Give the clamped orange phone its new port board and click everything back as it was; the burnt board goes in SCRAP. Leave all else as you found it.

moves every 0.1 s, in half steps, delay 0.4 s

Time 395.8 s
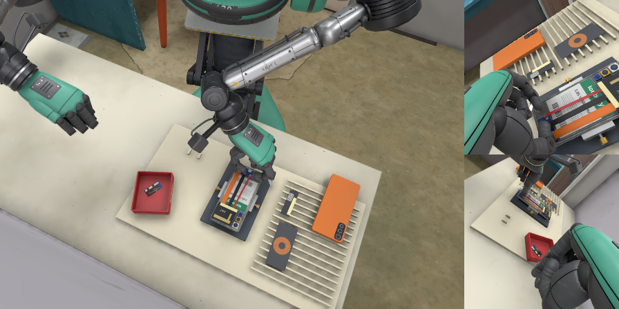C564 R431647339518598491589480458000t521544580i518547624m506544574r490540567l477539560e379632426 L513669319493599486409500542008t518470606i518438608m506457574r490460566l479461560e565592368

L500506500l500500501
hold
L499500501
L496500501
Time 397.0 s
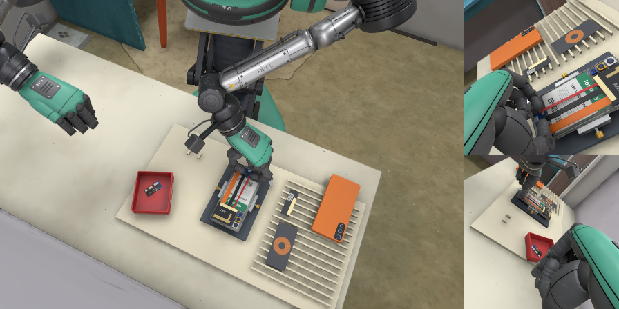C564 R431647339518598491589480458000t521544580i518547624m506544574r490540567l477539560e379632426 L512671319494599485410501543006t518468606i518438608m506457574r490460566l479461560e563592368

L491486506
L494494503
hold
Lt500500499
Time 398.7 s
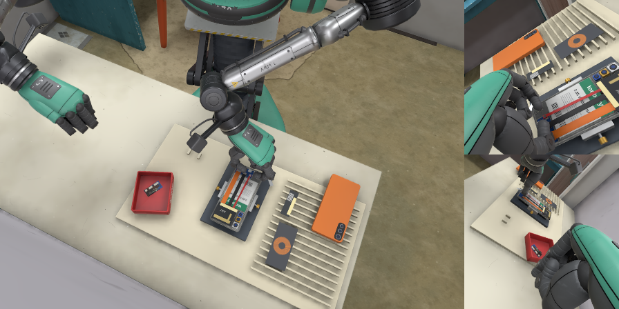C564 R431647339518598491589480458000t521544580i518547624m506544574r490540567l477539560e379632426 L513669319494599486409500542006t518468606i518438608m506457574r490460566l479461560e565591369

L500506500
hold
L499500501
L494500503
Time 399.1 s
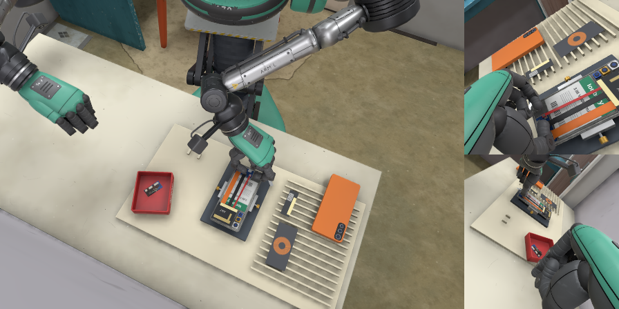C564 R431647339518598491589480458000t521544580i518547624m506544574r490540567l477539560e379632426 L513671319494599486409500542006t518468606i518438608m506457574r490460566l479461560e565592368

L493500504
L494500503
hold
L499498501
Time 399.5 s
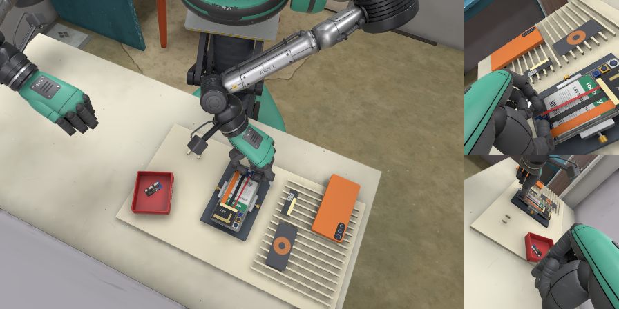C564 R431647339518598491589480458000t521544580i518547624m506544574r490540567l477539560e379632426 L513671319494599486409500542006t518468606i518438608m506457574r490460566l479461560e564592368

L501496501
L501490501
L494484503
L489480506
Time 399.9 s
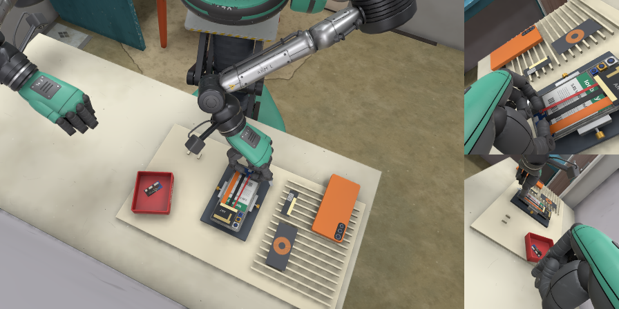C564 R431647339518598491589480458000t521544580i518547624m506544574r490540567l477539560e379632426 L512671320494599486409500542006t518468606i518438608m506457574r490460566l479461560e564592368

L491486506
L497494503
hold
hold
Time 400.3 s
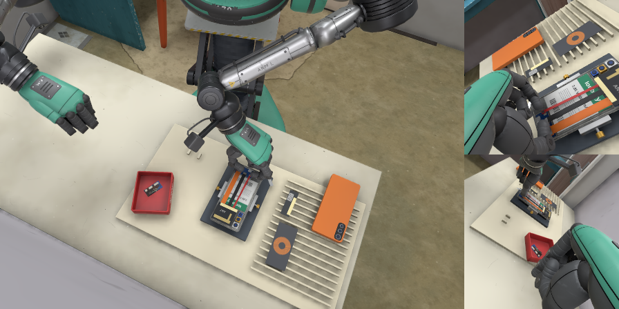C564 R431647339518598491589480458000t521544580i518547624m506544574r490540567l477539560e379632426 L511669320494599486409500542006t518468606i518438608m506457574r490460566l479461560e563592368

L504504496
L509510494
L510514496
L507514499e503500500
L504510499499500501500e499496501
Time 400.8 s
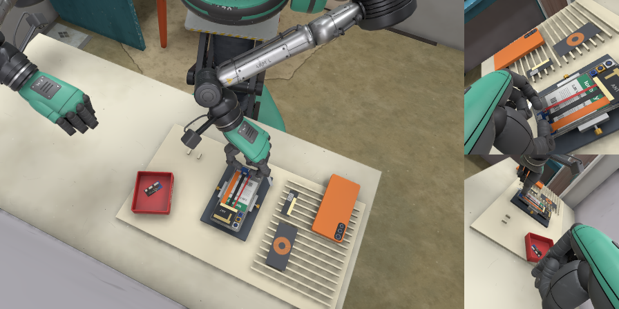C564 R431647339518598491589480458000t521544580i518547624m506544574r490540567l477539560e379632426 L511668320494599486409501542006t518468606i518438608m506457574r490460566l479461560e563591368

L500504500e499496501
L499502501e499502499
L496500501
hold
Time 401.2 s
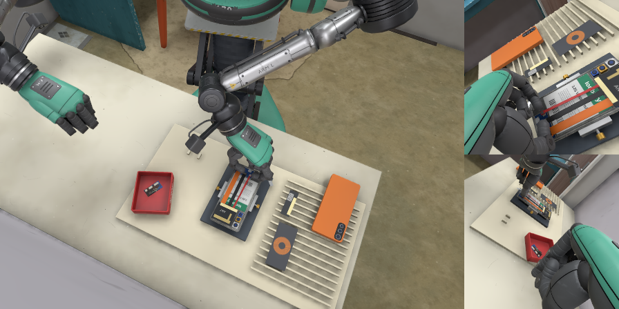C564 R431647339518598491589480458000t521544580i518547624m506544574r490540567l477539560e379632426 L512671319494599486409500542006t518468606i518438608m506457574r490460566l479461560e564592368

L497500503
L499500501
L499498501
L500496500
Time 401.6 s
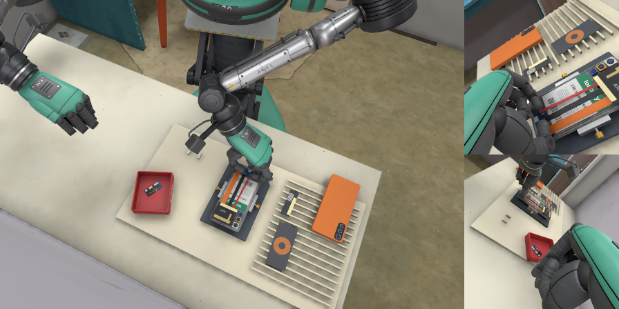C564 R431647339518598491589480458000t521544580i518547624m506544574r490540567l477539560e379632426 L512671319493599485409500542006t518468606i518438608m506457574r490460566l479461560e563592368

L501492499
L502486493
L500484486
L495490477
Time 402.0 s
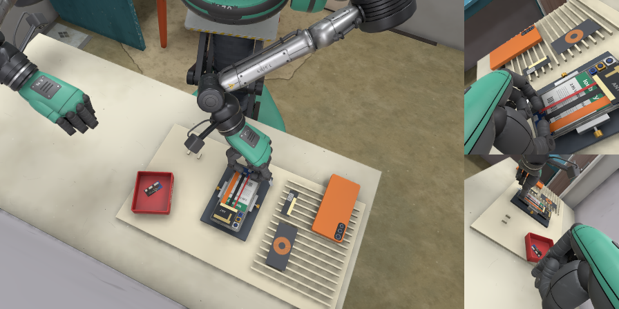C564 R431647339518598491589480458000t521544580i518547624m506544574r490540567l477539560e379632426 L511671320493599485409500542006t518468606i518437608m506457574r490460566l479461560e563592368

L492496469
L491498467
L493498470
L495498483500500500500
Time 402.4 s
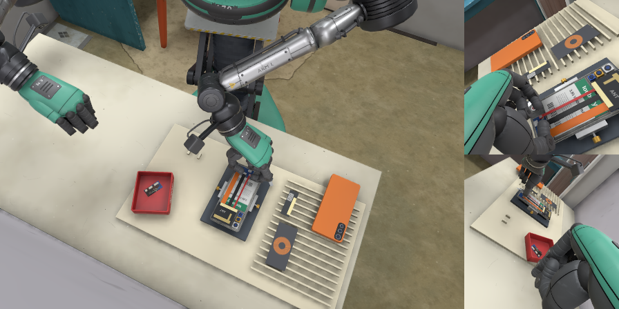C564 R431647339518598491589480458000t521544580i518547624m506544574r490540567l477539560e379632426 L511668317493599485409500542006t518468606i518437608m506457574r490460566l479461560e563592368

hold
hold
hold
L503502500t500496500i500505500
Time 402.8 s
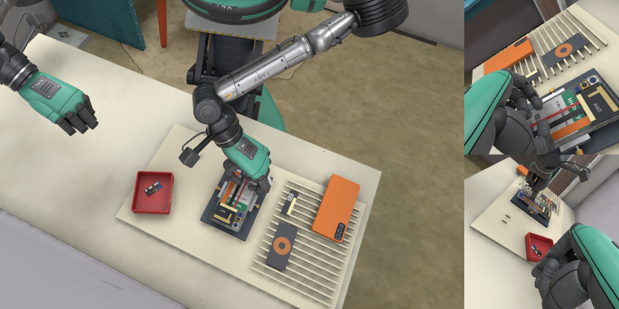C564 R431647339518598491589480458000t521544580i518547624m506544574r490540567l477539560e379632426 L510668311494599486409500542006t518468606i518437608m506457574r490460566l479461560e560594367

L501502501
L501504501t500496500i500505500
Li501505500
L500504500i501505500
L500504500t500498501i501505500
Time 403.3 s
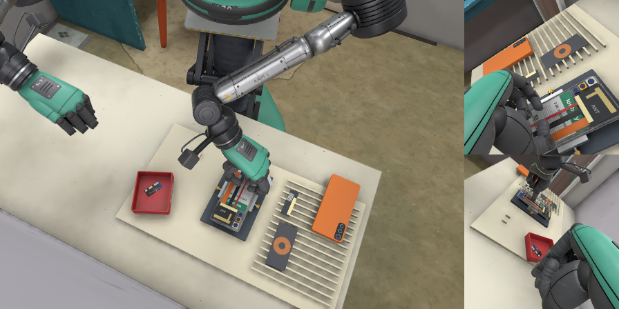C564 R431647339518598491589480458000t521544580i518547624m506544574r490540567l477539560e379632426 L510669311494599486409500542002t518466606i518441608m506457574r490460566l479461560e560594367

L500506500t500498500i500504499
L500508500t500497500i500503500
L499510501t500496500
L500512503t500496500i500501500
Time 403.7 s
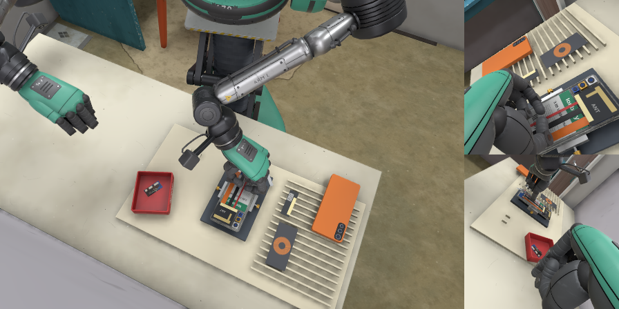C564 R431647339518598491589480458000t521544580i518547624m506544574r490540567l477539560e379632426 L510670311494599486409500542000t517463606i519446608m506457574r490460566l479461560e560594367

L501514501t500500499e494500500
L501520501t501493495i502508495m500500499r500500498l500500499
L501524501t502485491i503515490m500500497r500500497l501500497
L503526500t503480487i504519486
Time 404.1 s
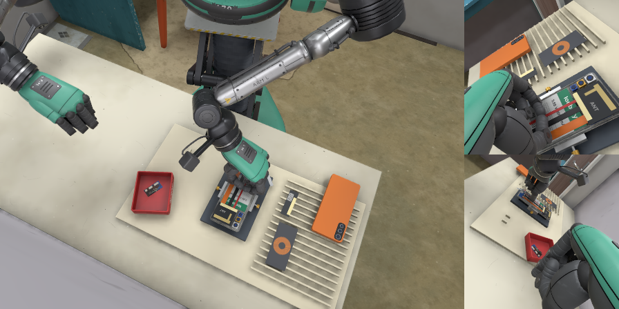C564 R431647339518598491589480458000t521544580i518547624m506544574r490540567l477539560e379632426 L510671311493599485409500542000t517461607i519448608m506457574r490460566l479461560e560595366

Lm500500497r500500497l501500497
L503524500i504517488m500500497r500500497
L503516500m500500497r500500497l500500498
L503506500m500500497r500500497l500500498
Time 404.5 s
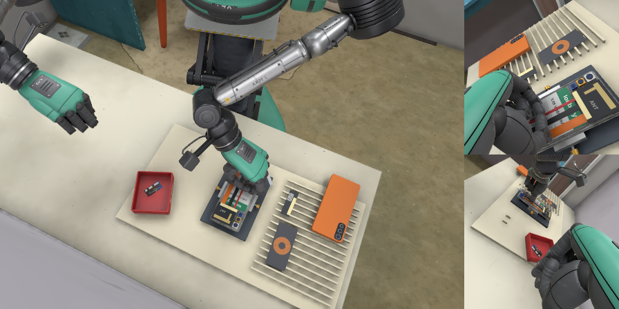C564 R431647339518598491589480458000t521544580i518547624m506544574r490540567l477539560e379632426 L510672311493599485409500542000t518460605i520450606m506457571r490460564l479461557e560595366

L503498500m500500497l500499498
L503488500m500500497r499499497l500499498
L503478503t503480487i504518487m500500497l500499498
L506472509t503481488i504516488m500500497r500499497l500499498
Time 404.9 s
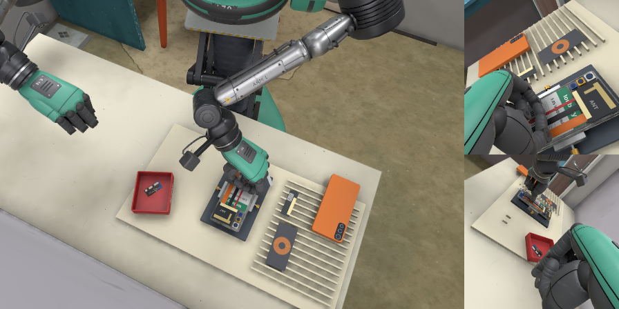C564 R431647339518598491589480458000t521544580i518547624m506544574r490540567l477539560e379632426 L510672311493599485409500542000t518460605i520450606m506457568r491460560l479461555e560595366

L511480526t502486491i503512491m500500497l500499498
L519492540t501490494i502507495m500499497r500499497l500499498
L521498541t500496497i501503498m500499497l500499498e524480513
L518500533t500500499i501499500m500499499r499499499e518486510
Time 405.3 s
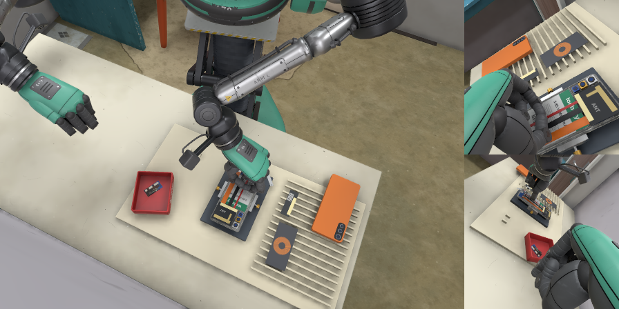C564 R431647339518598491589480458000t521544580i518547624m506544574r490540567l477539560e379632426 L511667312493599486409500542000t518460606i519450607m506456563r490459556l478459552e561593367

L510498519m500499502r499499501l500500501
Lm500500504r500499503l501501503
Lm500501505r500500504l501501504
Lm500501504r500501504l501501503
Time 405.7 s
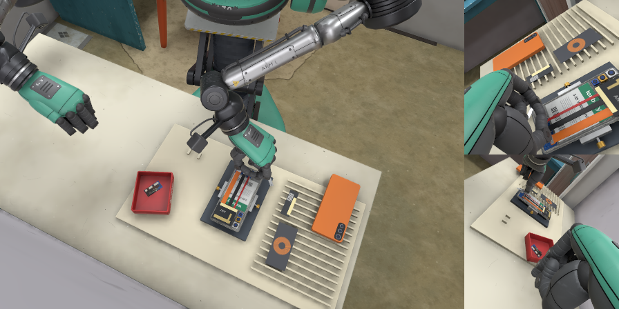C564 R431647339518598491589480458000t521544580i518547624m506544574r490540567l477539560e379632426 L514667319493599485409500542000t517460606i520449607m506455560r490458554l478458550e566590370

L500500500500502500500r500500502
L504500501500510500500t500505501i499495500m500500503r500500502l500500502
L510500499500522500500t499513501i498484501m500500505r500500503l501502503
L517502497500538500500t498520501i496476501m500500506r500502506l500502503
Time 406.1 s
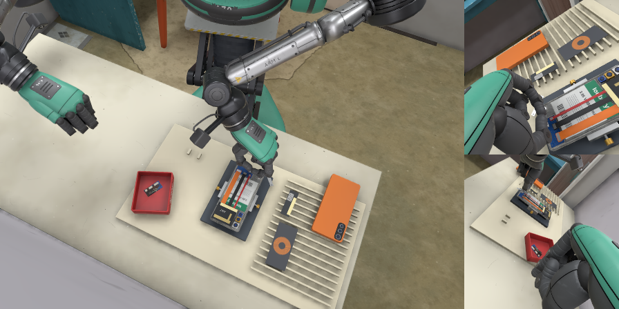C564 R431647339518598491589480458000t521544580i518547624m506544574r490540567l477539560e379632426 L514667320493599486409500542000t517461606i520448608m506456566r490458559l479459553e567590370

L525504498500554500500t499516501i497481500m500500505l500500502e573510515
L533504496500568500500t500510501l500500502e600522523
L534504495499574501500t500504499e614540528
L530504496499570501500t500501499l500500502e606550531
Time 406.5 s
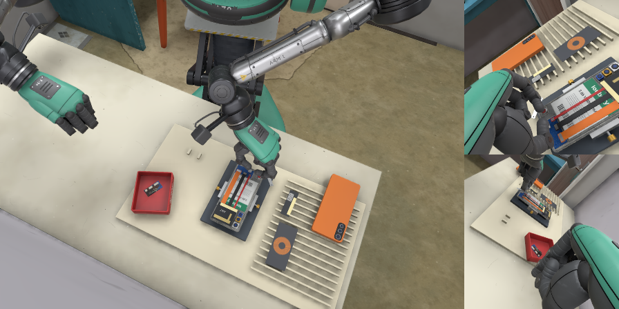C564 R431647339518598491589480458000t521544580i518547624m506544574r490540567l477539560e379632426 L516667320491599487417500555014t517473607i518433609m506456571r490459563l479461557e572590371

L524508499500560500500i500501499
L516516499500540500500i500501500e553538520
L510520499500520500500l501500500e534536509
L506516500
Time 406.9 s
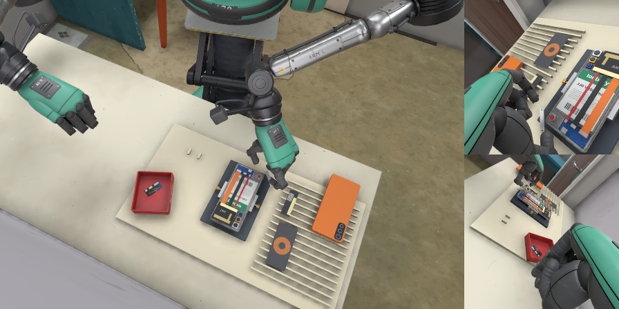C564 R431647339518598491589480458000t521544580i518547624m506544574r490540567l477539560e379632426 L522668319486599492453500588028t516482606i516423608m506456574r490460566l478461559e593597376

L503506500500502500500
hold
L500500500
L500502500
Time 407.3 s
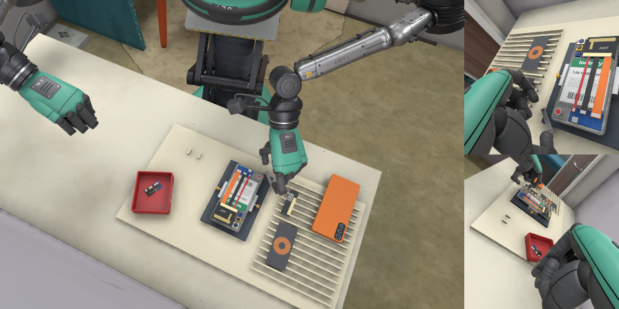C564 R431647339518598491589480458000t521544580i518547624m506544574r490540567l477539560e379632426 L525672319485599495471500596027t516482606i516424608m506456574r490460566l479461559e601604379

L501508499
L501514499500498500500
L501516499
L500514500
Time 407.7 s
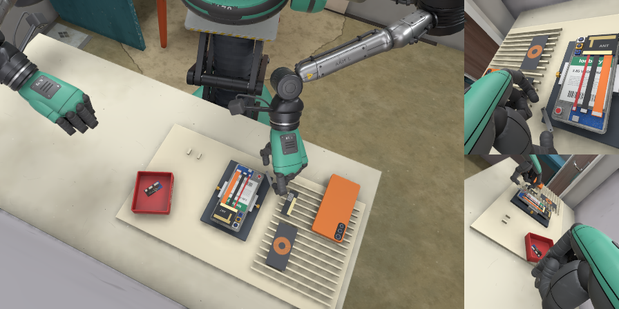C564 R431647339518598491589480458000t521544580i518547624m506544574r490540567l477539560e379632426 L525672319485599495471500596027t516482606i516424608m506456574r490460566l479461559e601604379

L500510500
L500508500
L500506500
hold
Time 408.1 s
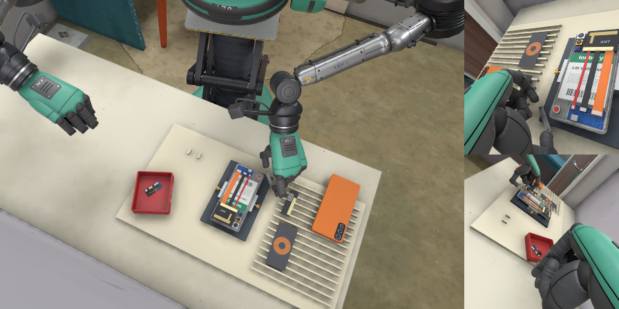C564 R431647339518598491589480458000t521544580i518547624m506544574r490540567l477539560e379632426 L525675319485599495470500596027t516482606i516424608m506456574r490460566l479461559e600605378

L501500501
hold
hold
L500498500
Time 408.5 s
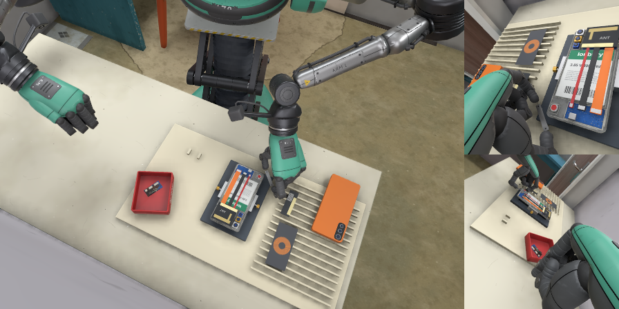C564 R431647339518598491589480458000t521544580i518547624m506544574r490540567l477539560e379632426 L525676319485599495470500595027t516482606i516424608m506456574r490460566l479461559e600605378

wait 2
L501498501
Lt500497500i500503500
Lt500495500i500505500
Li500505500
Lt501497500i501505500
Li501505500
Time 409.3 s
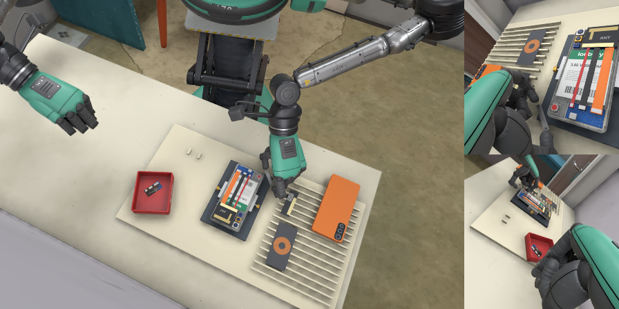C564 R431647339518598491589480458000t521544580i518547624m506544574r490540567l477539560e379632426 L525676319485599495470500596027t516482606i516424608m506456574r490460566l479461559e601605378

Lt500503500i500501500
Lt499501500i500502499m500500499r500499499l500500499
Lm500500497r500500497l500500497
Lt500497499i500503499
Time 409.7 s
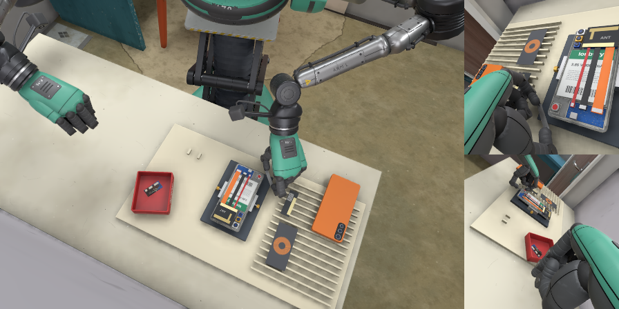C564 R431647339518598491589480458000t521544580i518547624m506544574r490540567l477539560e379632426 L525676319485599495470500596020t517478607i517430608m506456574r490460566l479461559e601605378

Lm500500497r500500497l500500498
Lm500500497r500499498l500499498
hold
L500498500r500499499
